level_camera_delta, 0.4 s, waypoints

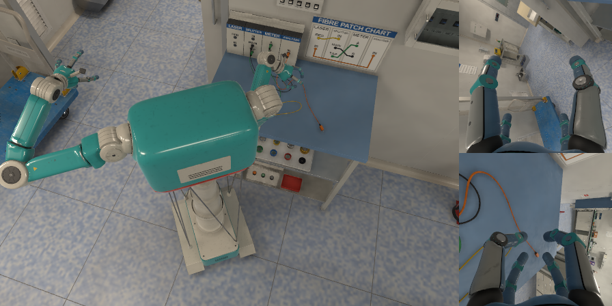R 326 1223 1094, 77 64 -4, 33 -46 -82, 38, tips 0 -26 123, 26 0 123, 0 26 123, -26 0 123. L -588 936 900, 11 47 88, 91 30 -27, 126, tips 0 73 123, 73 0 123, 0 -73 123, -73 0 123. Base. Camera 1364, -1 87 49, 100 1 0

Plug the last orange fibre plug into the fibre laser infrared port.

R523510441499549507501t500500500i500500500m500500500r500500500 L500500500 B500500500
